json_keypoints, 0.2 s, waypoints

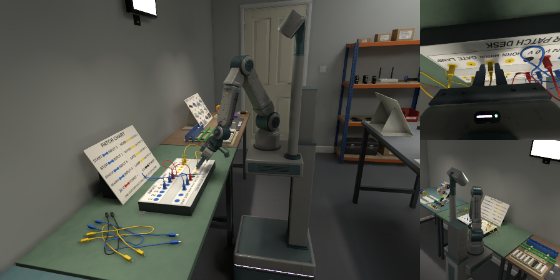R 409 283 75, 58 0 -81, 0 100 0, 21. Base. Camera 36 1477 639, 24 -92 -32, -97 -23 -5
{"arm": {"points": [339.2, 282.8, 172.5, 408.9, 262.6, 74.7, 408.8, 303.5, 74.8]}, "base": [0.0, 0.0, 0.000]}

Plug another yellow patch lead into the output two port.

{"arm": {"points": [334.3, 283.6, 189.4, 404.0, 263.5, 91.7, 404.0, 304.3, 91.8]}}
